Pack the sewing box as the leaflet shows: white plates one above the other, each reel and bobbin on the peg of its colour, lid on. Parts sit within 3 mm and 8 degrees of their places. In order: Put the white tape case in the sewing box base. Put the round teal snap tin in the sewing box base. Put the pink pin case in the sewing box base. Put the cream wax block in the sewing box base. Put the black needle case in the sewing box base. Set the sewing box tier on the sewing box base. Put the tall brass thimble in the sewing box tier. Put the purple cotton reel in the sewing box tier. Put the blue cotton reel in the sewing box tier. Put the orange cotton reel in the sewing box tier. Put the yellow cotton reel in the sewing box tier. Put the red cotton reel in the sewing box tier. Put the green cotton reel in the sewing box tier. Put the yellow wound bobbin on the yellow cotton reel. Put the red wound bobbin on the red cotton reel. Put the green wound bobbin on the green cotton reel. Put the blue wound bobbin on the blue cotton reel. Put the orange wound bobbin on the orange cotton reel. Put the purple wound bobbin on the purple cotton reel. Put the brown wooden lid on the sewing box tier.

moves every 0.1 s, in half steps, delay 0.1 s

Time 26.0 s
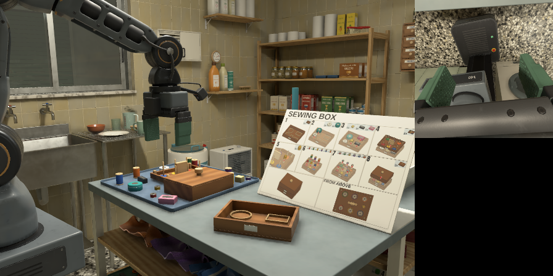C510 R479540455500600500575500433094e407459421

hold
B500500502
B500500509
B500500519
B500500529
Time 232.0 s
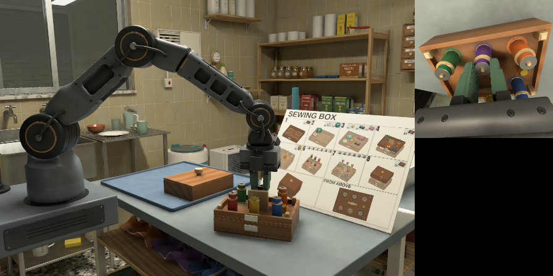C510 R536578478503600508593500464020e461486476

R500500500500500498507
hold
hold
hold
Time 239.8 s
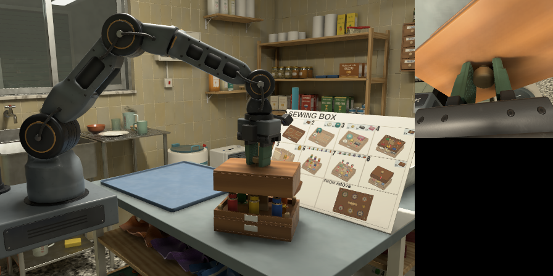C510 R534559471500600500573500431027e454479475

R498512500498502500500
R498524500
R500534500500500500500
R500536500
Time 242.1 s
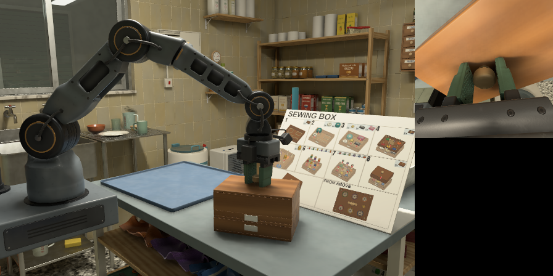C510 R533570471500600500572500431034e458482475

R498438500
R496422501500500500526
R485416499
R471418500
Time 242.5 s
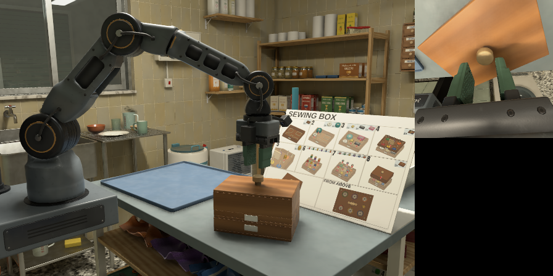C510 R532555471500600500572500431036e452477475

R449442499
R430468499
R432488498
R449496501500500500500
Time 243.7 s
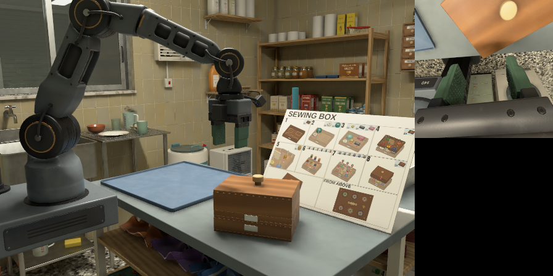C510 R516546471500600500572500431060e436467476

hold
hold
hold
hold
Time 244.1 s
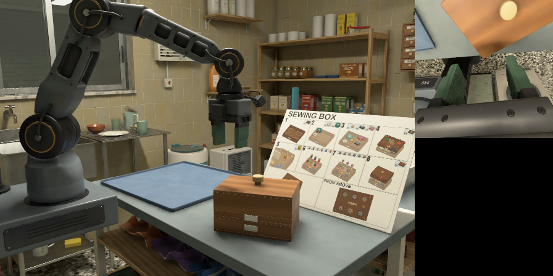C510 R516546471500600500572500431060e437467476

done
